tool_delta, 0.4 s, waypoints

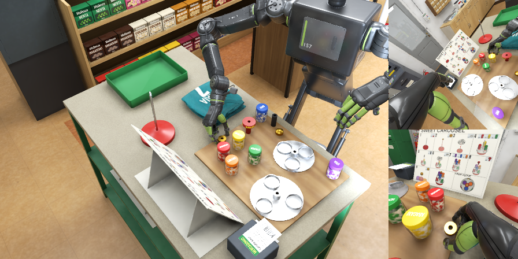R 51 1110 1000, 36 84 -41, -75 -1 -66, 31, tips 15 15 124, 15 78 126, 7 44 74, -10 40 66, -21 39 60. L 428 753 743, 0 100 0, 98 -1 21, 96, tips 15 12 123, 21 -106 124, 4 -106 125, -13 -107 122, -28 -104 102. Base. Camera 1955, -4 73 69, 100 6 0

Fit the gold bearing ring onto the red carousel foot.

R501500499500500500491t500505500i501493500m500500500r500500500l500500500 L500500500 B500500500
